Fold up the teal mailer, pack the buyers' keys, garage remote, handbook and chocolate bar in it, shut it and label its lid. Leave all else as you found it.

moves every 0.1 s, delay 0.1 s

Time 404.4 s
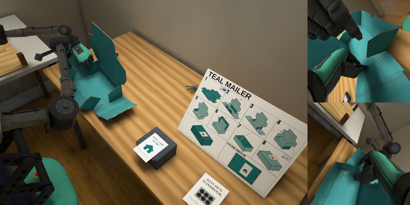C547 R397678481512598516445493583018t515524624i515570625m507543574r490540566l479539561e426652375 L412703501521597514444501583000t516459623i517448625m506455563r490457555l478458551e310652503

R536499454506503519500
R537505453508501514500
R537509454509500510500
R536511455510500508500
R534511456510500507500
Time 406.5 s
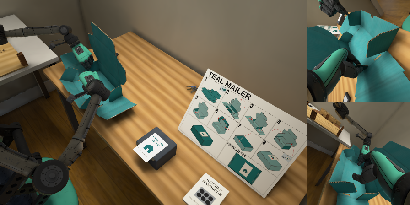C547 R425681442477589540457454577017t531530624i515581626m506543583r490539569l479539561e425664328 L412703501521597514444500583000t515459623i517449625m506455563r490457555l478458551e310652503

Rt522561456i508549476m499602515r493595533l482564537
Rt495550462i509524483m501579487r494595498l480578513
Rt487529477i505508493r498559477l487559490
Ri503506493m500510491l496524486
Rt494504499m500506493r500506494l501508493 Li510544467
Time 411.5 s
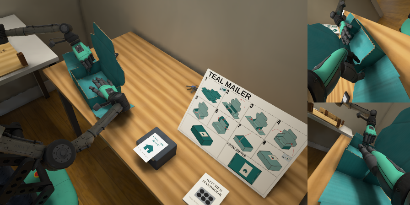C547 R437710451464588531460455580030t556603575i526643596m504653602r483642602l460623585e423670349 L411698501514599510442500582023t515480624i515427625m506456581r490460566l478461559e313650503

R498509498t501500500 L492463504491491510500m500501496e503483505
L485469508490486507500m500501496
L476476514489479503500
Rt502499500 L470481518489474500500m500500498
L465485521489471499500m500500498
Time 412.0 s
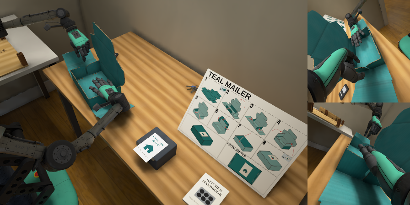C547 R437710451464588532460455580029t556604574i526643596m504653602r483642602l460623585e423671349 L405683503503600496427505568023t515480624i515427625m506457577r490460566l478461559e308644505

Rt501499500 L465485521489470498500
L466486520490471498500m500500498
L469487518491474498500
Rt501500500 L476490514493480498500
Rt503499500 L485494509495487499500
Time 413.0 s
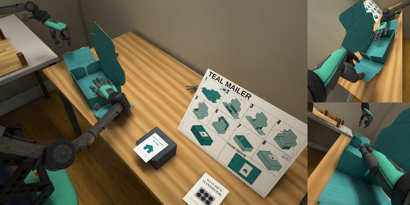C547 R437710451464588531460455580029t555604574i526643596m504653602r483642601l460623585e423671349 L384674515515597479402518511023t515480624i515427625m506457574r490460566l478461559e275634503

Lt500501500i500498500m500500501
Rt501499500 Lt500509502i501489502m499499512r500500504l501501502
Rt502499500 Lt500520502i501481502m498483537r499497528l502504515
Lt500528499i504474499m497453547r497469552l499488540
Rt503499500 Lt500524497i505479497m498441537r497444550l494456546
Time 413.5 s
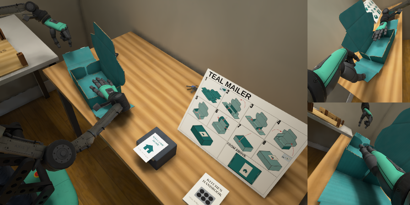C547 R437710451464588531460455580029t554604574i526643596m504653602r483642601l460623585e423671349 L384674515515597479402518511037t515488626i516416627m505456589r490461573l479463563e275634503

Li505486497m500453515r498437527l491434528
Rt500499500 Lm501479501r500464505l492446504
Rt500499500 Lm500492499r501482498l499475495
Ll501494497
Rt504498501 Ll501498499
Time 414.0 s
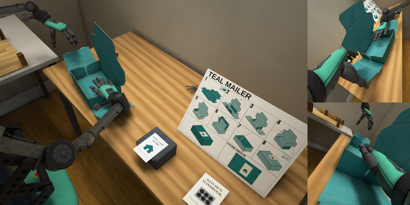C547 R437709451464588531460455580029t553604574i526643596m504653602r483642601l460623585e423670350 L384674515515597479402518511096t515512623i521394624m504395625r488396622l471398604e275634503

Rt505498501 L500500500500499500500t500499500i500501500m500502500r500501500l500501500
Rt503499501 L498503505499496501500t500494501i500506501m500508500r500507500l500503501
Rt501500500 L495507512497493501500t500488501i500512501m500513500r500512500l500507503
Rt498501500 L489515523494486502500t500485501i500515501m500513500r500512500l500510504
Rt498501499 L484522533491479503500t500487500i500513500m500513500r500512500l499512502
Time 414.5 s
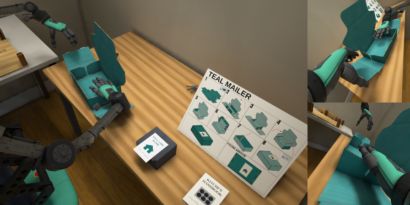C547 R437710451464588531460455580030t555604574i526643596m504653602r483642601l460623585e423671350 L382675518516596478402517504085t515504624i521403625m504404625r488403622l473408608e273633502

Rt497501499 L484528535490478503500t500488500i500512500m500512500r500512500l499511501
Rr500499500 L487532529491482502500t500487500i500512500m500512500r500512500
Rt499500500r499503496 L493535517492488500500t500491500i500503500m500501500r500507500l500499499
L499535505493494498500t500501500i500501500m500501500r500501500l500499500
L505528494494498497500t500498500i500503500m500504500r500503500l500501500
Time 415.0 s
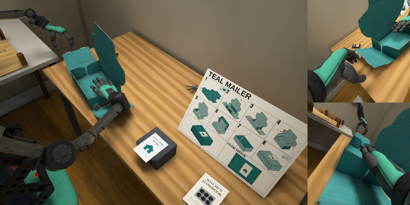C547 R437710451464588531460455580028t550605573i526643596m504653602r483640603l460623585e423671349 L376688531520593469404512473052t515486624i521420626m504419625r488418622l472420610e271634501

L510517487496500497500t500490499i500507500m500504500r500504500l500502500
Rr500503496 L512503483497503496500t500499500i500501500m500501500r500501500l500499500
Rt501500501 L514493481498506495500t500499500i500501500m500501500r500502500l501500500
L513487484500512492500m500502500e506503502
L513485487502518489500l500501500e510506503
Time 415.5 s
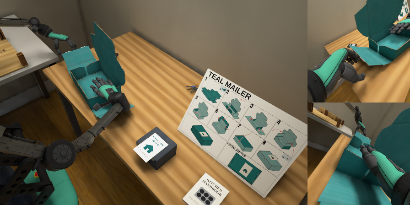C547 R437710451464588531460455580028t550606574i526643596m504653602r483642601l460623585e423671349 L381695524526589461405516474048t515484624i521422625m504420625r488421622l472419609e273637501

L513486489504523487500
Rt501499500 L514489489505526486500
Rt502498500 L514491490506528485500
L515493490507528484500
L517494488507528483500
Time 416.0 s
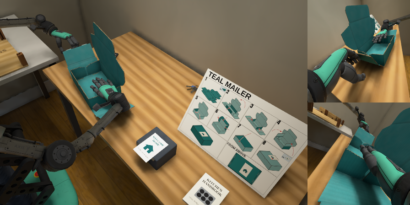C547 R437710451464588532460455580027t550606574i526643596m504653602r483642601l460623585e423671349 L387688518528586457408538514046t515484624i521423626m504423625r488422622l472420610e282644503

Rt503499501 L519495485507528484500
Rt505498501 L521496482507527484500
Rt503499501 L523496480507525485500
Rt501500500 L522498479506520488500
L521499478504514492500e525502497
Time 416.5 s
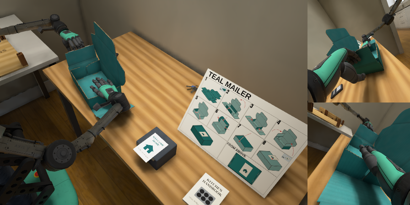C547 R437710451464588531460455580029t553604575i526643596m504653602r483642601l460623585e423671349 L398685509531582452443556560046t515484624i521423626m504423625r488422622l472420610e305654503

Rt499501499 L517502478502507496500e514501498
L516504479m501499501
L513509482501500500500m500499500
L512513485501500501500
L510516488505500503500i500497500
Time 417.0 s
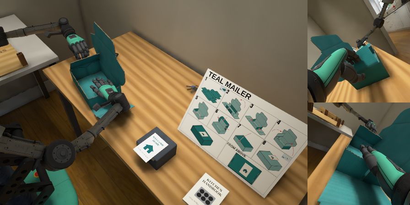C547 R437710451464588531460455580027t551606574i526643596m504653602r483642601l460623585e423670349 L405687500531582452452557567045t515484624i521425625m504423625r488422622l472420610e310655502

L509518490509500506500i499496500
L508518492515499510500
Rt501499501 L507516493520499513500i500499500
L505515494523500515500m500500501
L504514495523500515500i500501500e509484505
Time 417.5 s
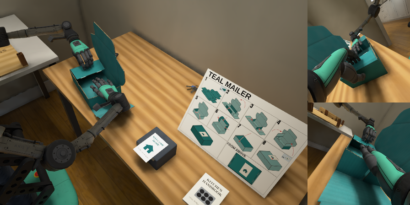C547 R437710451464588531460455580028t550606574i526643596m504653602r483642601l460623585e423670349 L409696495518594473445533577047t515484624i521422625m504422625r488422622l472420610e313652502

L503512497518500512500i500501500e509487503
L502509499512499508500e506492502
L501506500506500504500m500501501
hold
L501501501501500500500m500502500
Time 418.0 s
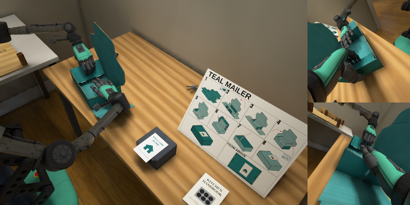C547 R437710451464588531460455580028t550605574i526643596m504653602r483642601l460623585e423671349 L409700495503600495443506582047t515484624i521423625m504421626r488422622l472420610e316649503

hold
Rt501500500
L500502501t500496500i500503500r500504500l500503500
L499503502501499498500t500495500i500505500m500501499r500505500l500504500
L498505502503499496500i500499500r500505500
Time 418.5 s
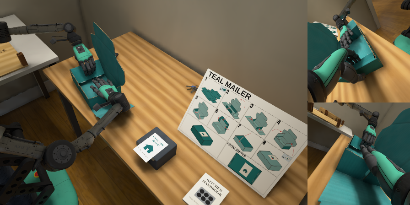C547 R437710451464588531460455580028t550606574i526643596m504653602r483642601l460623585e423671349 L409700495504600496442506582046t515483624i521423625m504422626r488423622l472420610e315649503

Rt501499500 L497507503504498494500t500496500i500499500m500501500r500502500l500504500
Rt500500499 L496508504504498493500t500496500r499500500l500504500
Rt502499500 L497509505503498493500m500500501l500504500
Rt502499500 L497508504503497493500t500496500l500504500
Rt502499500 L498507504503497494500t500496500r500501500l500505500
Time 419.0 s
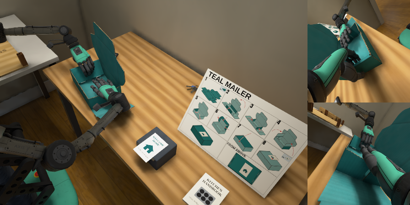C547 R437710451464588531460455580027t549606574i526643596m504653602r483642601l460623585e423671349 L408703496515599502441507580039t515476624i521422625m504422626r487425622l472427610e307650504

L498507504503497494500m500500499l500505500
Rt502500500 L499507504503497494500t500497500l500506500
Rt503499501 L499506504503497494500t500497500l501500500
Rt502499501 L499506504502497495500t500497500
L498506503502497496500t500497500
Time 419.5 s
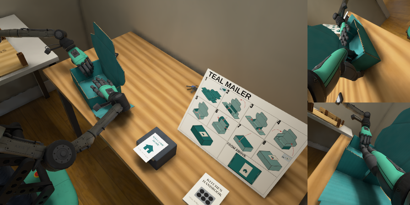C547 R437710451464588531460455580027t550606574i526643596m504653602r483642601l460623585e423671349 L408706497524597508438509578035t515472624i521423625m504422625r487425622l472430610e302651504

L499504502t500497500
Ll500500499
L500502502t499497500
Lt499497500
Ll500501500
Lt500497500r500501500l500501500
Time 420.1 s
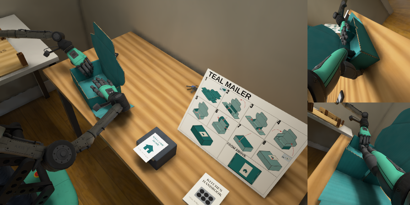C547 R437710451464588531460455580028t550605574i526643596m504653602r483642601l460623585e423671349 L407707498528595511437510577029t515466624i521423625m504422625r487424622l473427609e299651504

Lt500497500
Lt500497500
Rt501500500r500499500 Lt500498499i500502500l500499500
Rr500503496 Lt502482492i500511498m500505499r501504499
Lt505468483i499519496m500510498r501506499
Rt501500500 Lt506462477i499523494m500512497r501507498l500502500
Rt502499500 Lt506464479
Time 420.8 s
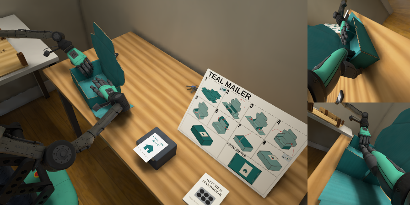C547 R437710451464588532460455580027t550606574i526643596m504653602r483642602l460623585e423671349 L407707498528595511437510577022t515461623i521425625m504424625r488424622l473425609e299651504

Lr500507499l500503500
Rt501500500 L502501500499500499500i500520495
Rt499500500 L501501500498500495500t505466480l500501500
L501501500497500491500i500515496m501506499r500506499
Rt501499500 L501501500497500487500t505466481i499516496m501507499l500505500
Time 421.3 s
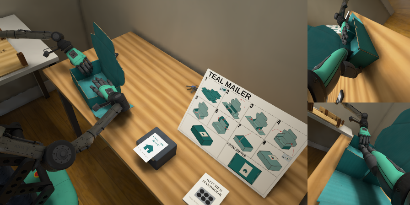C547 R437710451465588532460455580027t550606574i526643596m504653602r483642601l460623585e423671349 L407707499532594509437514577012t516457622i521432624m504429624r487427621l472426609e298651504

L502501500496500486500r500506499
Rt503499500 L502500500496499485500t504473484m500506498r501506499l500508500
L502499501496499485500l501508500
Rt501500500 L502499502496498485500t504471483r500506499
L502500503496498487500t504469482i500509497m500503499
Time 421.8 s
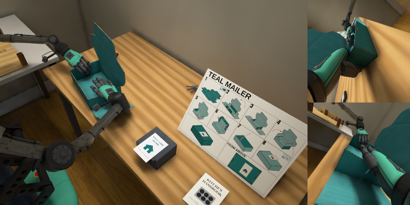C547 R437710451465588532460455580028t550606574i526643596m504653602r483642601l460623585e423671349 L407707499552586505443530576006t517456622i520437623m504434623r488430621l473424609e291656501

L501501503496499490500
Lt502467481i500507498l500508500
hold
hold
hold
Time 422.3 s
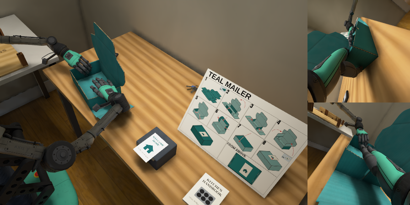C547 R437710451465588532460455580028t550606574i526643596m504653602r483642601l460623585e423671349 L407707499554584506443532576006t517457622i520438623m505434623r487430622l473423609e290656501

hold
Rt501499501
L501501503
Rr500499500
Rr499503496
Lt501468481r500506498
L501502502t499473486i500503499m500501499l500504500
Rt501500500 L501504502497500494500t498478490i500500501m500499500r500505499
Rr500503496 L502507502497500495500t497482492i501498501m500498500r500504499l500505500
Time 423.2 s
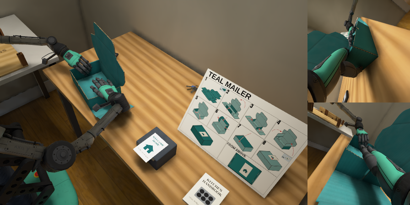C547 R437710451465588532460455580028t550605575i526643596m504653602r482642602l460623585e423671349 L407707499554584506443532575006t517457622i520437623m505433623r487430621l473423609e290656501

L502509502498500496500t497484494i501498501l500508500
L502512502t498487494r500503499l500507500e500506497
L502514502499499497500t499488496m500499501e500506497
L501516502499499498500t504484494i499504499l500503501
L501518502t504485494r500502500
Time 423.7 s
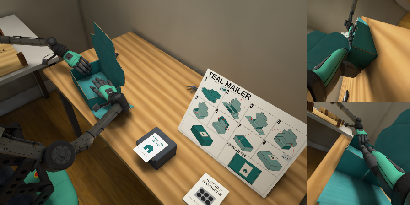C547 R437710451465588532460455580028t550606574i526643596m504653602r483642601l460623585e422671349 L407708499555583507442532575010t512457623i521433624m504431624r487430621l472423608e290656501

Rt502499500 L501518502499500499500i499503499
Lt505486494l501503500
Ll501503500
Rt502500499 Lt505487495
Li500501500
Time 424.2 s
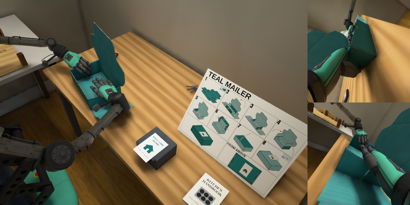C547 R437710450464588532460455580027t550606574i526643596m504653602r483642601l460623585e422671350 L407708499556583509441532574009t512456622i520435624m504431624r487429622l472420609e290656501

Lt505483493i500503500m500501500r500504499
L501515502t507471484i500511497m500505498r501505499l501505501
Rt502499501 L501513502497502499500t508466480i500514496m500506498r501506498
L501510502497502498500t509465479i500514495m500506498
L501508502496503497500l501504500
Rt503498501 L501505502
L501503502496503496500
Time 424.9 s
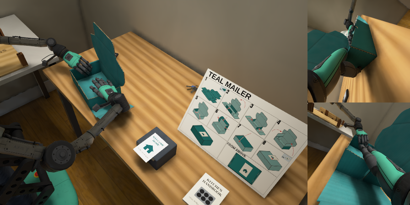C547 R437710450464588532460455580028t552605574i526643596m504653602r483642601l460623585e422671349 L407708499556583508441532574005t512456622i521439623m504434623r488430621l472420609e290656501

L501501502496503496500
Rt501500500 L501499502495503496500t509464478i499511496r500505499l500504501
Rt499501500
Rt498501499
Rt500500499
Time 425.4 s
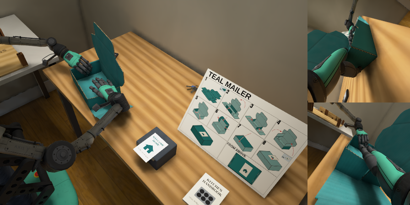C547 R437710451465588532460455580028t553605575i526643596m504653602r483642601l460623585e422671349 L407708500556582507442533575005t512457622i521439623m504434623r488430622l472420609e289657500

R499508499499500503500
Lr500506499l500504500
hold
Rt502499501
hold
Rt501499500
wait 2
